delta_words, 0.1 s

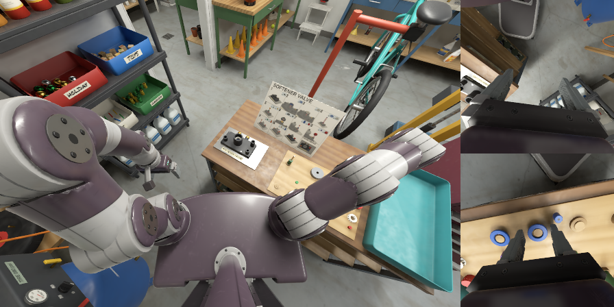R 396 826 169, 0 100 -1, -84 0 54, 52. L -257 577 221, 0 100 0, -100 0 -3, 94. Base. Camera 858, 0 88 48, 100 0 0

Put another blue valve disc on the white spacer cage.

R near 1 close 17 L right 0 B500500500
